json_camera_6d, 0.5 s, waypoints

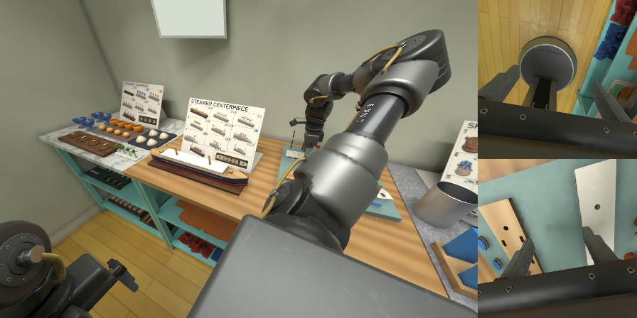R 303 -22 723, -1 82 57, 33 -54 78, 75. L -228 266 253, 0 81 58, 45 -52 73, 110. Base. Head -63 35. Camera 490, 0 -81 -58
{"right": {"position": [0.303, -0.022, 0.723], "rotation": [-0.945, -0.192, 0.265, 0.327, -0.540, 0.776], "gripper": 0.075}, "left": {"position": [-0.228, 0.266, 0.253], "rotation": [-0.891, -0.263, 0.370, 0.454, -0.517, 0.726], "gripper": 0.110}, "base": [0.000, 0.000, 0.000], "head": [-1.099, 0.619]}

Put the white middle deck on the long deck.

{"right": {"position": [0.420, -0.029, 0.767], "rotation": [-0.953, -0.177, 0.245, 0.302, -0.552, 0.777], "gripper": 0.075}, "left": {"position": [-0.228, 0.266, 0.253], "rotation": [-0.891, -0.263, 0.370, 0.454, -0.517, 0.726], "gripper": 0.110}, "base": [0.000, 0.000, 0.000], "head": [-1.098, 0.619]}
